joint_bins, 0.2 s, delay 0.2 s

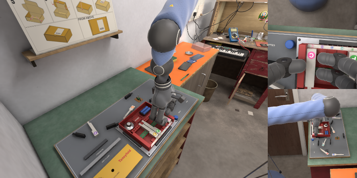R joints 101 30 -118 114 -69 7 107, 631 -127 53, -13 -4 -99, 43 90 -9, 18, tips 0 -22 158, 15 18 161, -15 18 161. Torso joints 704. Camera 629 293 524, 25 -75 -60, -96 -29 -4

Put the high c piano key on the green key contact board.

130 130 129 129 127 130 127 34 128 127 128 128 129 128 128 129 128 128
